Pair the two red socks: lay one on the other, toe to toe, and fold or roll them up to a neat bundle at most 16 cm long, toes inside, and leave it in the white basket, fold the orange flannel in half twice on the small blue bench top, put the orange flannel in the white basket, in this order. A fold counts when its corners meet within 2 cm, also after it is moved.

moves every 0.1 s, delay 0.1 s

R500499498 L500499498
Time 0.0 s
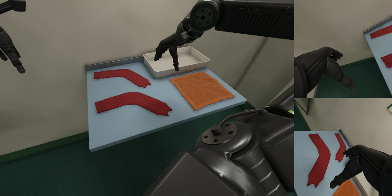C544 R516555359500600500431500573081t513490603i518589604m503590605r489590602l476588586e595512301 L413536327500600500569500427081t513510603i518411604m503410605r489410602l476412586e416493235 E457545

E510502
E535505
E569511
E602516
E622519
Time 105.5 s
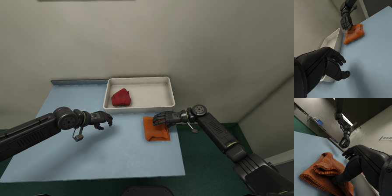C551 R516649329439579496421438495072t512497604i518582605m504582605r489582602l477582589e583608267 L450641323506600504417507444026t513480604i517441605m504441605r490441602l477439591e379577256 E500552

R523494501e517490502 L568505498499491501500
R540494501500503499500e528485497 L568505498500491501500
R554495501500507498500e533484490 L568505498500491501500
R563497500500513497500e536485479 L568505497500491501500
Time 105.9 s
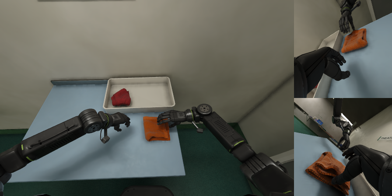C551 R524647329439579497421439496072t512497604i518582605m504582605r489582602l477582589e587606267 L472643323504600503423505436026t513480604i517441605m504441605r490441602l477439591e390591262 E500552

R566500499500518496500e535486471 L567505497500491501500
R564502498500521495500 L562504497500492501500
R560504498499521494500 L556504497500492501500
R553504499499519494500 L548503497500493500500
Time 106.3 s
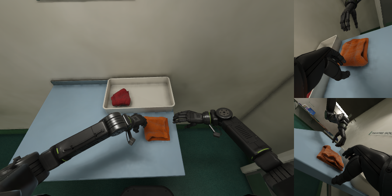C551 R545647330443582508419442512072t512497604i518582605m504582605r489582602l477582589e598601259 L492645323503600503429504429026t513480604i517441605m504441605r490441602l477439591e407604267 E500552

R544503499499516495500 L540503498500495500500e538513508
R529502499499511497500 L526502499500497500500
hold
hold
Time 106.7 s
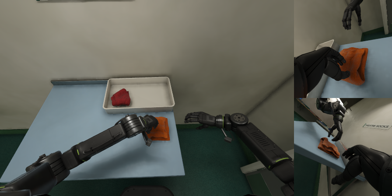C551 R558649330449584516420446526072t512497604i518582605m504582605r489582602l477582589e604598252 L505646322502600502433503425026t513480604i517441605m504441605r490441602l477439591e420610270 E500552

R500499499
L499499499
hold
hold
hold
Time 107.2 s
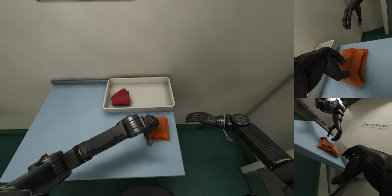C551 R559649330449585517420447527072t512497604i518582605m504582605r489582602l477582589e605598251 L505646322502600503434503425026t513480604i517441605m504441605r490441602l477439591e422610270 E500552

R497499499
hold
hold
hold
hold
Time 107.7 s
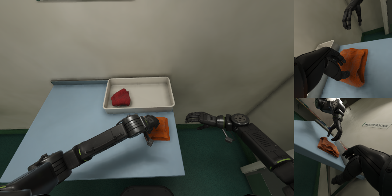C551 R559649330449585517420447527072t512497604i518582605m504582605r489582602l477582589e605598251 L505646322502600503434503425026t513480604i517441605m504441605r490441602l477439591e422610270 E500552

L499512499
L499523499
L499529498
R499501499 L500526499
R495508498502497504500 L503517500500505500500
